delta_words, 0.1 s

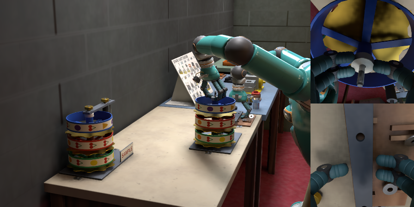R 409 586 2016, 0 100 0, 94 0 -35, 37, tips 0 -28 130, 12 27 131, -12 26 131. L 243 398 1645, 26 96 9, -56 8 82, 23, tips 0 22 130, 12 -18 131, -12 -18 131. Base. Camera 597, 0 24 97, 100 1 0

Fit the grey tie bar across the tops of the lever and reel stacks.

R right 0 close 9t500506500i500495500m500496500 L right 0 close 15t500490496i500508496m500508496 B500500500
